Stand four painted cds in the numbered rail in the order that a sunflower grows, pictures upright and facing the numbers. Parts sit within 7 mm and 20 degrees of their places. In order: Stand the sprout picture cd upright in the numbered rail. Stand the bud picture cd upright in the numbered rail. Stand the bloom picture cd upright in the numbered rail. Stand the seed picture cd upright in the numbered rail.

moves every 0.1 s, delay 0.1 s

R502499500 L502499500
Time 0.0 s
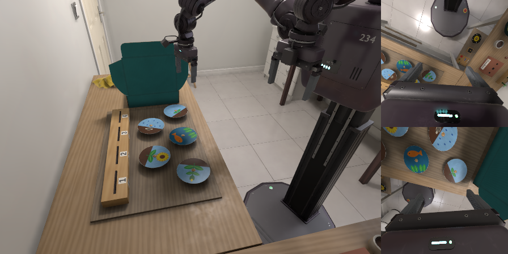C537 R496603471500600500447500585110e555513513 L571578392500600500553500415110e630481344

R502497500 L502498500
R502492500e498493499 L501493499e498494501
R502486500e498486499 L501486499e498486501
R502480500e498481499 L502481500e498481501
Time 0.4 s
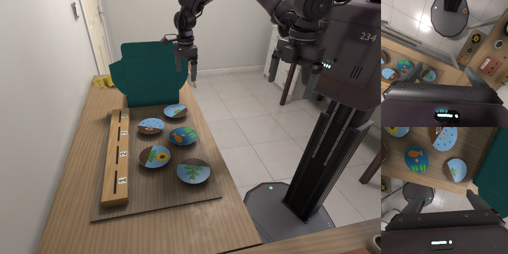C537 R496601472500600500447500585110e556512513 L571575392500600500553500415110e630480344

R502476500e499478498 L503477500e499479501
R501473500e499476498 L502473500e501478501
R502475500e499478498 L501475499e500479501
R502479499e498480499 L502480499e498480501
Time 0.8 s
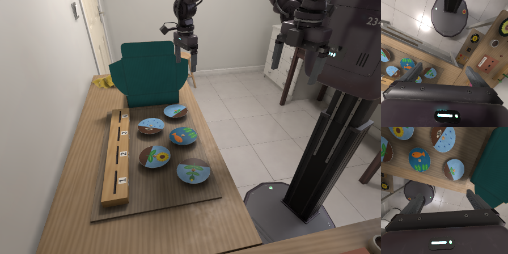C537 R496590472500600500447500585110e556502513 L571565392500600500553500415110e631471344

R502478499e498480499 L502479500e498480502
R501479500e498480499 L501480500e498480502
R502480500e498480499 L502481500e497481501
R502479500e499479499 L502479500e498480501
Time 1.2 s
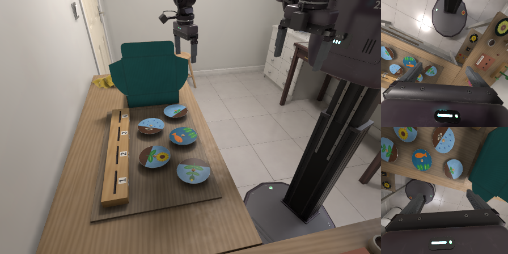C537 R496581472500600500447500585110e556493513 L571556392500600500553500415110e631461344

R502479500e498479498 L502479499e498480501
R502479500e498480498 L502480499e498480501
R502479500e498480499 L502480500e498480501
R502479500e498480499 L502479500e498480502
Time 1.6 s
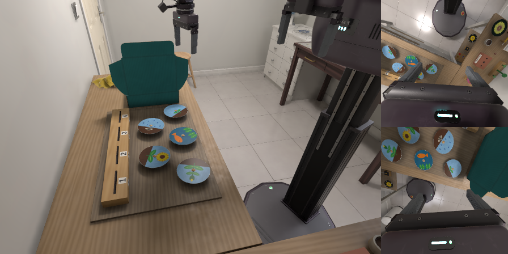C537 R496572472500600500447500585110e556484513 L571547392500600500553500415110e631452344

R502481500e498480499 L502481500e497480501
R502486500e497482499 L502486500e494482501
R502492500 L502493499e495490501
hold
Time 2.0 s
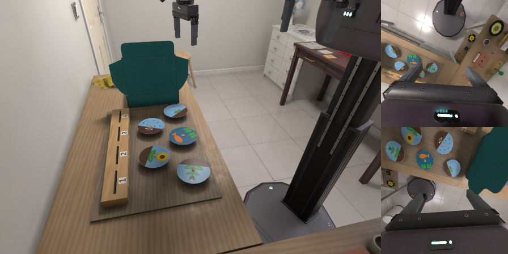C537 R497565472500600500447500585110e556476513 L571540392500600500553500415110e630444344

hold
hold
hold
hold
L502499500 B501499497
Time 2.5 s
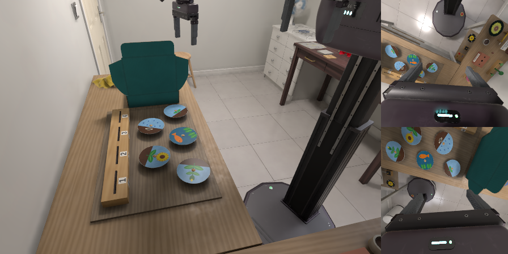C537 R496565472500600500447500585110e555475513 L571540392500600500553500415110e630443344

B504497490
R501499500 B508493481
B512489471
B515486461
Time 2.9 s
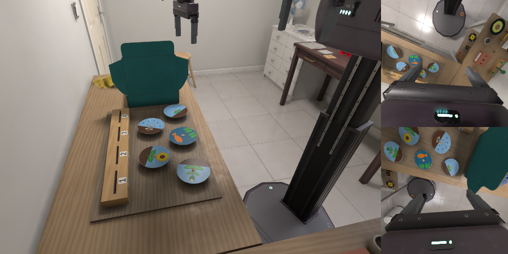C537 R497565476500600500449500586110e556475516 L569540394500600500551500414110e625443345

B519483453
B522481445
B524478438
B525476433
